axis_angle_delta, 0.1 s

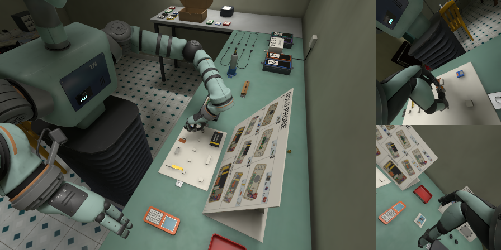R 437 -325 267, 0 0 -100, 100 0 0, 81, tips 13 -10 103, 18 89 104, 3 90 105. L 451 116 40, 0 0 -100, 89 45 1, 9, tips 14 -24 91, 15 -52 92, 6 -38 53. Base. Camera 627 -355 629, -27 62 -74, 93 38 -2

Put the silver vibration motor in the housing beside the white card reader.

right position: 0.0 0.0 0.0; rotation: -0.97 0.00 -0.24 0.1
left position: -0.1 3.7 0.0; rotation: -0.01 0.01 1.00 18.5; gripper: 0.0; thumb: 0.1 -0.7 -0.3; index: 0.1 0.6 -0.2; middle: 0.0 0.0 0.0
base: 0.0 0.0 0.0
